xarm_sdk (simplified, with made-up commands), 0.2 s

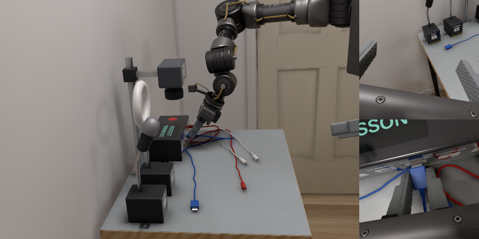R 540 -433 53, 48 -28 -83, -51 -86 0, 20. L 521 220 282, 71 -66 -25, -69 -59 -42, 110. Camera 1039 743 578, -34 -88 -35, -92 38 -7
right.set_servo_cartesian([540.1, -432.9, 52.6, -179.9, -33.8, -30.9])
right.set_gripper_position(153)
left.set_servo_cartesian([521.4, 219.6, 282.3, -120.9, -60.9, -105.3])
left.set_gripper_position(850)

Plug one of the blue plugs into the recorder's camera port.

right.set_servo_cartesian([544.7, -436.1, 52.2, -179.9, -34.5, -31.1])
right.set_gripper_position(0)
left.set_servo_cartesian([523.0, 218.9, 281.7, -121.1, -60.8, -105.1])
